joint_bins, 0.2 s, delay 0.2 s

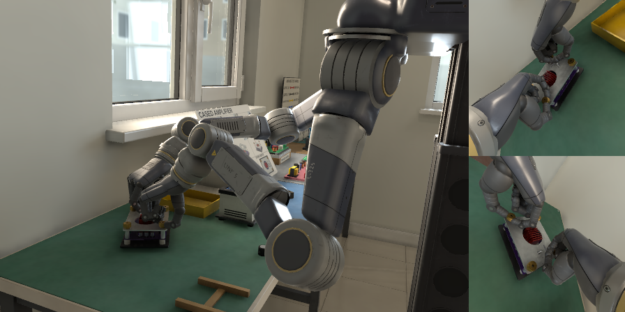R joints 2 59 -71 55 75 -47 -30, 553 128 37, 3 11 -99, 35 93 11, 0, tips 16 42 103, 20 51 105, 7 45 63, -10 43 56, -22 42 51. L joints 71 29 -90 112 12 -78 32, 456 196 44, 0 0 -100, -100 -5 0, 0, tips 14 -35 106, 24 -56 108, 7 -44 71, -10 -41 63, -21 -40 57. Torso joints 538. Base. Camera 6 882 386, 38 -90 -21, -92 -40 5

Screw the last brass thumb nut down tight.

128 128 128 128 128 128 128 0 128 128 128 128 128 128 128 128 128 128 128 128 128 128 128 128 128 128 128 128 128 128 0 124 137 132 132 121 133 128 128 128 128 128 128 128 128 128 128 128 128 128
